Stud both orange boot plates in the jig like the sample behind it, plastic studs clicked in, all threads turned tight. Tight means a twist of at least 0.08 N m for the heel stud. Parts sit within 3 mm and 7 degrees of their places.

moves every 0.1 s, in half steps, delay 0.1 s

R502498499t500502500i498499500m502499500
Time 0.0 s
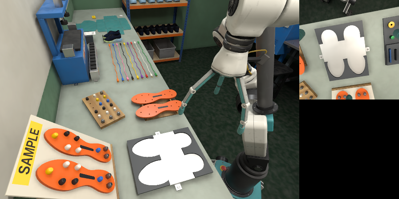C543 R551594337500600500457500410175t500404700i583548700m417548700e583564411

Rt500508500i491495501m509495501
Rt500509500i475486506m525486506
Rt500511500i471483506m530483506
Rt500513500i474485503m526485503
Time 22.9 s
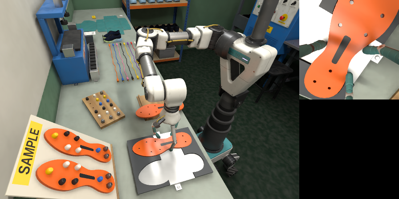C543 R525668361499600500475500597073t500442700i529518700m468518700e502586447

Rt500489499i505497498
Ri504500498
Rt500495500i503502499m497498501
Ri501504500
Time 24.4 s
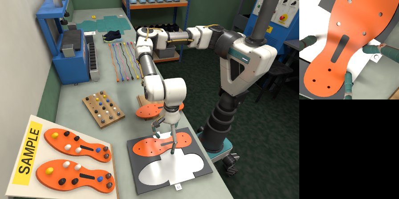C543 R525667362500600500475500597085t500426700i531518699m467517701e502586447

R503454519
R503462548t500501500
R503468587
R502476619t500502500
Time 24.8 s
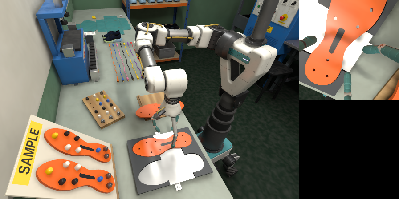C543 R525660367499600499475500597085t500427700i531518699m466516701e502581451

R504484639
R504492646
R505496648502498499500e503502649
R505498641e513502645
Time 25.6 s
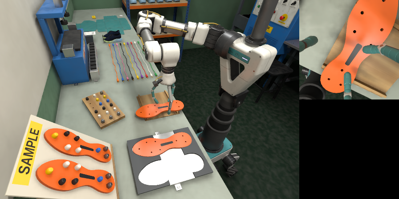C543 R525658413499600499474501597084t500428700i531518699m466516701e502581497

R504510538
R502510518
hold
R503502501
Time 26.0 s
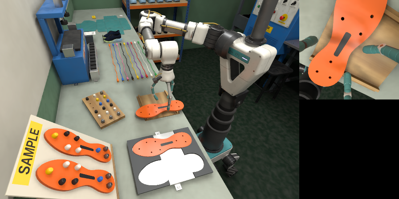C543 R525660420500600499474501597084t500428700i531518699m466516701e505582506

hold
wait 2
R502504499
R502510499500498500500
R500518500
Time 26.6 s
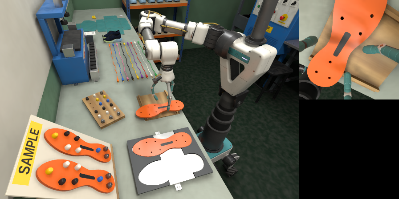C543 R525660420500600500474500597084t500428700i531518699m466516701e505583506

R500524500
R503526501
R503524501
R504520499
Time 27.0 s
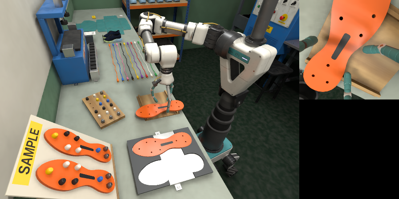C543 R525665420500600500473500596084t500428700i531518699m466516701e505585506

R502514499
R503508498
hold
hold
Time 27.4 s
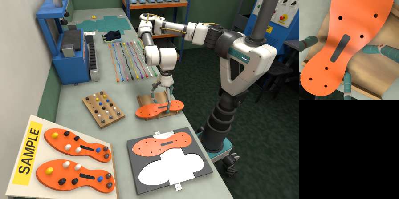C543 R525667420500600500473500596084t500428700i531518699m466516701e504586506

hold
Rt500509500
Rt500511501
Rt500511501
Rt500510500
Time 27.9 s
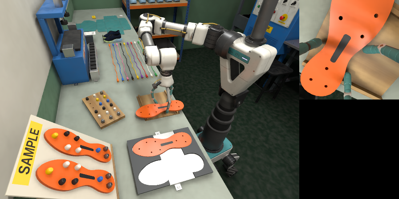C543 R525667420500600499473500596077t500438700i531518699m466516701e504587506

Rt500510500
Rt500510500
Rt500510499m499499500
Rt500510499
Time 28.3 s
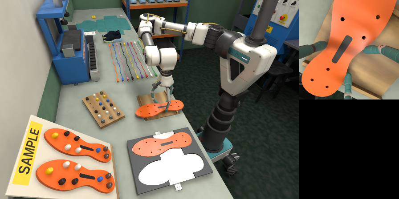C543 R525667420500600499473500596071t500448701i530519699m466517701e504587506

Rt500508500i501497500m499496501
Ri502494500m499495500
Ri502493500
Ri501493500m499495500
hold
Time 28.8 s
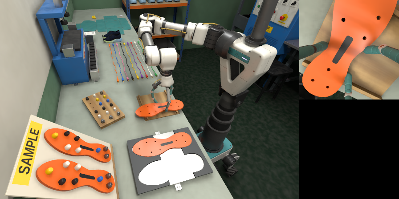C543 R525667420500600500473500596071t500449701i531519700m465518702e504586506

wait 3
R502494499
R502486499
R502472499
R503460493
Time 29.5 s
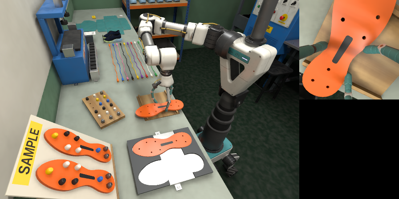C543 R525667420500600500473500596071t500449701i531519700m465518702e504586506

R507454474e496474479
R507454450
R509462420
R512472398
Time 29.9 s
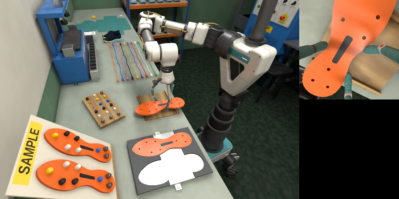C543 R525660416500600499473500596071t500449701i531519700m465518702e503582502

R514484380
R514492373
R514496370498502501500e494492372
R514496370498502501500
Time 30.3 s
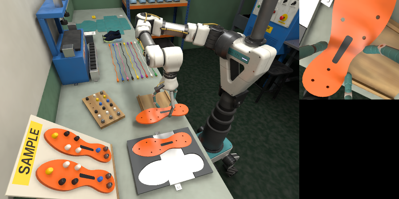C543 R527657397500600500473500596071t500449701i531519700m465518702e500580481

R514496370
R514498370
R513498369
R513498369
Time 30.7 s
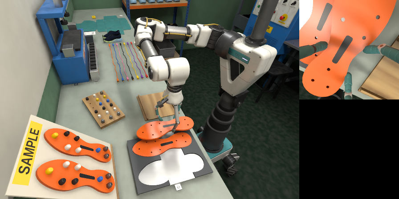C543 R529656375500600500474500597071t500449701i531519700m465518702e501579459

R514498370
R514500373498502501500
R512502384
R512504398
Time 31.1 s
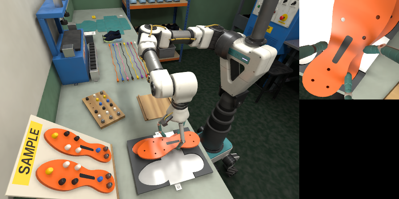C543 R531657352500600500474500597071t500449701i531519700m465518702e506580437

R511510418
R508514437
R505520461
R504520481
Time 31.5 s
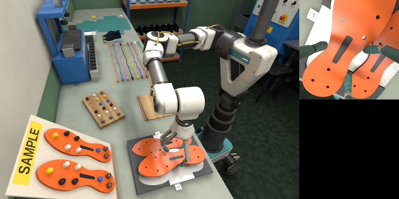C543 R532658337500600500475500597071t500449701i531519700m465518702e513582423

R504514495
hold
hold
hold
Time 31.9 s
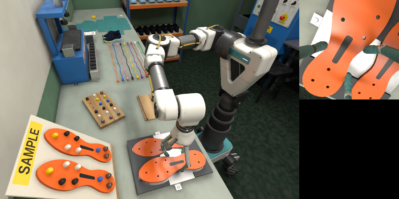C543 R532661334500600500475500597071t500449701i531519700m465518702e514584422

hold
hold
hold
R501498502
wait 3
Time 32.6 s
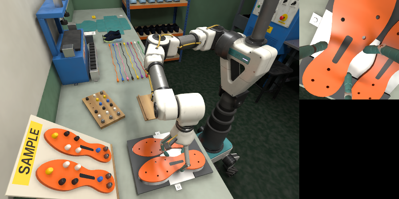C543 R532662335500600500475500597071t500449701i531519700m465518702e514584422

hold
R503500498
R503504498
R504508499
R503510501501498502500
R503510501
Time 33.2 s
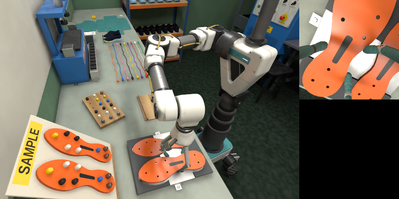C543 R532663334500600500475500597071t500449701i531519700m465518702e514585422

R502510499
R503510498
R502510499
R503510501
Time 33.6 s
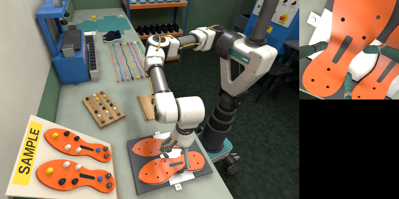C543 R532665335499600500474500596071t500449701i531519700m465518702e514586421

R503510501
R503510501
R502510499
hold
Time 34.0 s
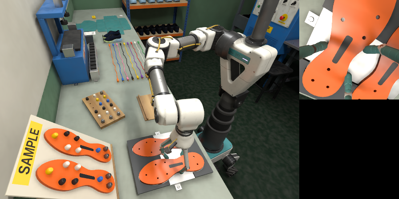C543 R532667335499600500474500596071t500449701i531519700m465518702e514587421

R502498499i500499500
Ri500498499m499497500
hold
Ri501495499
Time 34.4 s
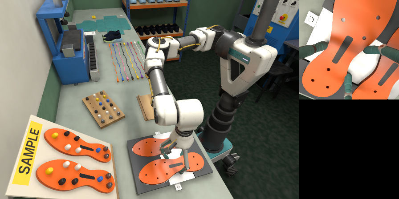C543 R532667335500600500474499596071t500449701i530519700m465518702e514587421

Ri502494499
Ri502493499
Rt500490500i507500500m495503500
Ri509502500m492504500
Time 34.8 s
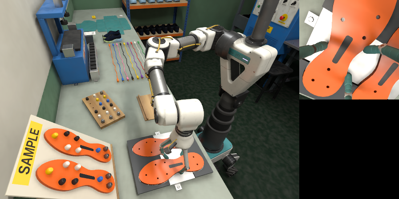C543 R532667335499600500474500596072t500448701i531518699m465518702e514587421

Rt500489500i509504501
Rt500489499i506506500
Rt500490499i499503500m501500500
Rt500493500i496500500m504498500
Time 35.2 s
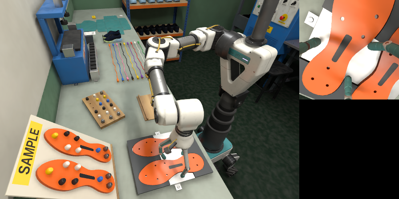C543 R532667335499600500474500597095t500432700i541524699m459522702e514587421

Rt500496500
Rt500499500i499499500m502500499
hold
Rt500501500m499502499
Ri501500500m499501499
hold
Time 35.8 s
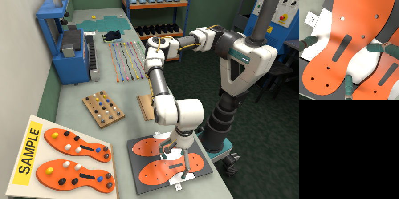C543 R532667335499600500474500596094t500428700i538523699m461521700e514587421

Rm500501499
hold
Ri498499500m503499499
R503488498t500506499i493496500m507496500
R503476501t500510499i490494500m510494500
R498456504t500511500i490494500m510494500
R488444515500498500500t500512500i490494500m510494500
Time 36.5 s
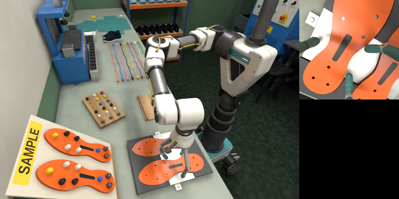C543 R532666335499600500474500596080t500434699i532519699m468518699e514586421

R466444535500494500500t500513500i490494500m510494500
R442454560502490499500t500512500i496497500m504498500
R417470584502486499500t500512500i496497500m504498500
R402484599502484499500t500512500
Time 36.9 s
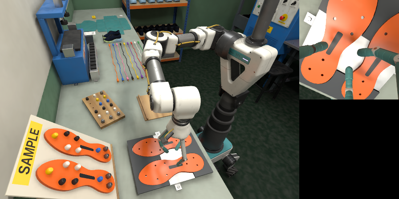C543 R527657340499600500471500596051t500451699i520512699m480512699e511582427

R395492606500484500500t500512500
R393496607500486500500t500512500
R396498608500486500500t500512500
R396500608502486499500t500512500
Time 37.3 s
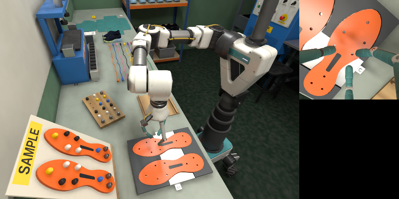C543 R509655357500600500462500593036t500467699i518510699m482510699e503581447

R395498606502484499500t500502499i495498499m505497499
R393498607503484501500t500501500i499500500m501500500
R393498607501484502500t500502500i499499500m501499500
R395500606501486502500t500508499i494496498m506496498e497502586
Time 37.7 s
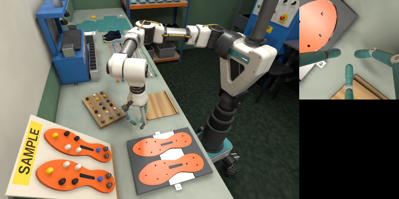C543 R490655376500600500454500589027t500475699i515509699m485509699e499583465

R402500599500486500500t500502500i502501500m498501500
R413502589500486500500t500500501
R429506574500486500500
R444512557501488502500
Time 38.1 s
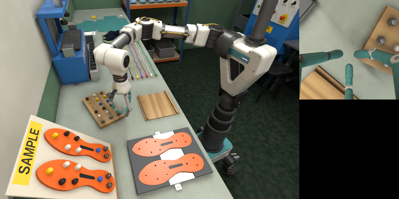C543 R473655394500600500446501584025t500480699i516509699m484509699e499583479

R466516535
R484518516
R498514504
hold
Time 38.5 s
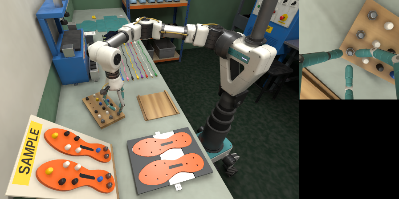C543 R465658401500600500442500581028t500480700i518510699m482510699e499585484

hold
hold
R502510499500498500500
R502522499
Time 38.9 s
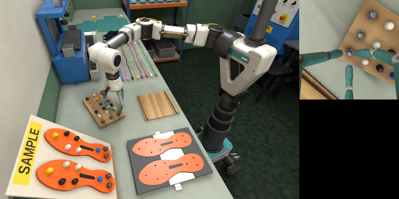C543 R464660402500600500442500581028t500480700i518510699m482510699e499586484

R502532499
R502532499
R504524499
R504518499
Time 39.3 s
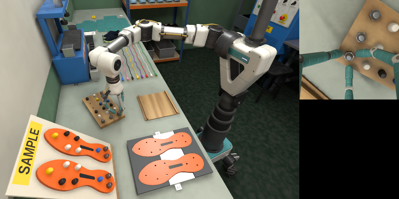C543 R464665402500600500441500581028t500480700i518510699m482510699e499588484

hold
hold
hold
Rt500503500i498499501m502499501
Rt500506500i497498501m503498501
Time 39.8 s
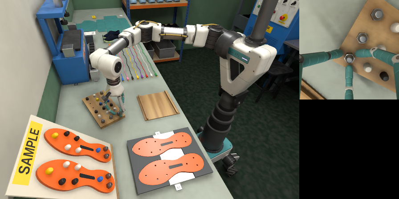C543 R464667402500600500441500581028t500480700i518510699m482510699e499589484

Rt500506500i496498500m504498500
Rt500506500i495497500m505497500
Rt500506500i495497500m505497500
Rt500501500i495497500m505497500
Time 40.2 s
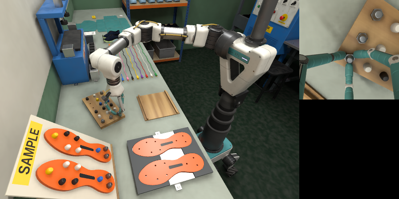C543 R464667401500600500441500581016t500487700i513508700m487507700e499589484

Rt500503499i497498499m503498499
Rt500508497i491495496m508495496
Rt500511496i488493495m511494495
hold
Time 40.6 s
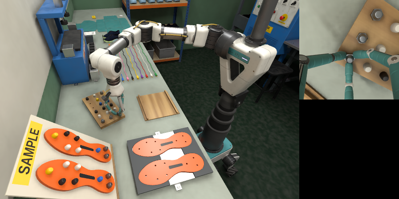C543 R464667402500600500441500581013t500488700i512507700m489506700e499589484

hold
R502492499t500509497
R502484499
R503466498
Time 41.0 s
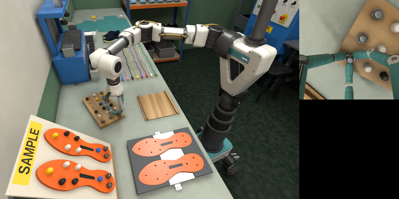C543 R464667402500600500441500581013t500488699i512507700m489507700e499589484

R509452496500494500500
R533444488500468500500
R560448474500440500500
R595460458500416500500
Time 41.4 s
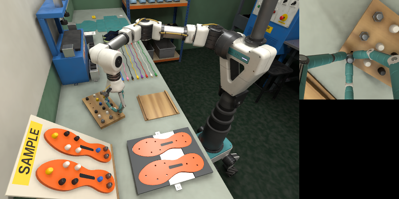C543 R467659400500600500434500575013t500489699i512507700m489507700e499587484

R619474447502406499500e499486477
R631486441500400500500e498490468
R635492439500400500500
R638496440500398500500
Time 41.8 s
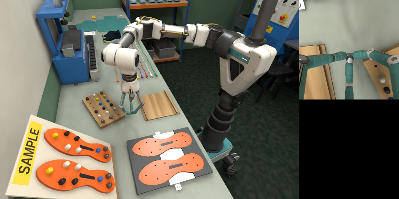C543 R486655392500600500404500528013t500489699i512507700m489507700e499583480

R638498440500398500500
R638498440502398499500
R638498440501400497500
R638498440501400497500
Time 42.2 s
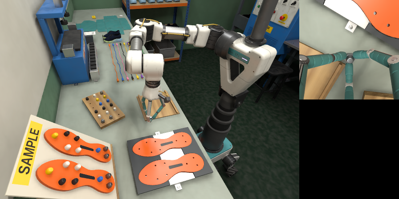C543 R510655381499600500405499467013t500489699i512507700m489507700e499583471

R636500441499400498500e509502420
R626500445500400500500e512500420
R614502451500402500500e513500426
R593506460500412500500
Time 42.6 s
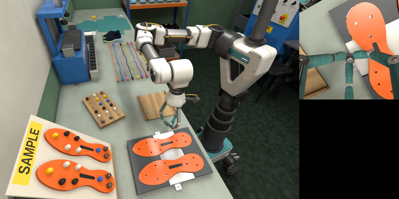C543 R532655371499600500441500420013t500489699i512507700m489507700e501583456

R573512468499426498500
R544516480499452498500
R524518489499474498500
R508514497
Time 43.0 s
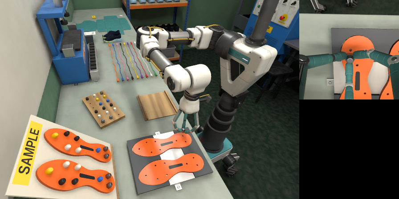C543 R544657366500600500477500403013t500489699i512507700m489507700e503584445

hold
hold
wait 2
R503502498
R503506498
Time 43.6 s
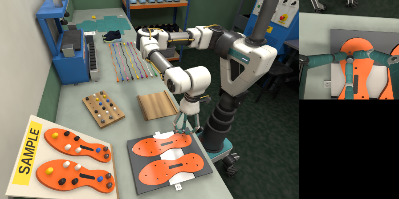C543 R544659366500600499480499402013t500489699i512507700m489507700e503586445

R503510501
R503510501
R503510501
R503510498
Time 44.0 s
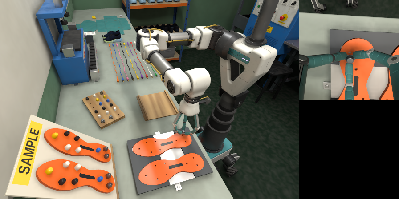C543 R544661366500600499480499402013t500489699i512507700m489507700e503587445

R503512498
R502512499
R503512501
R503510501
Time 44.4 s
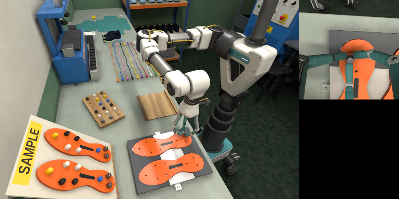C543 R544663366500600499480499402013t500489699i512507700m489507700e503588445

R503510501
R502510499
hold
hold
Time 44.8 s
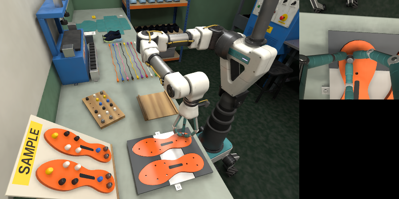C543 R544665366500600499480499402013t500489699i512507700m489507699e503589445

R502498499
hold
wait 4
R503500498501546502500t500510497i487491494m512492495
R503500498501592502500t500513495i483488492m516489493
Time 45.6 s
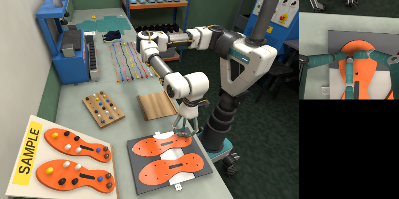C543 R544665366500600499479499402013t500488699i512507700m489507699e503589445

R503500498501626502500t500514495i482489492
R503500498500634500500m516489493
R503500498500636500500
R502500496500638500500
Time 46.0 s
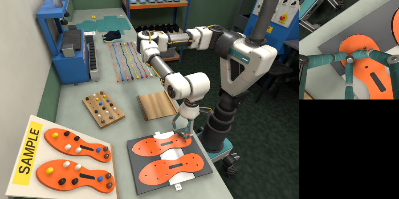C543 R544665366500600500420500440012t500488699i512506699m489506699e503589444

R502500496500638500500e500494500
R502500496500638500500
R501500497500636500500
R502500499500636500500
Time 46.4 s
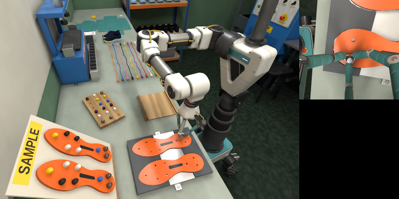C543 R544665366500600500402500517012t500488699i512506699m489506699e503588444

R502500499500638500500
R502500499500638500500
R503500501501638502500e502490499
R503500501501638502500
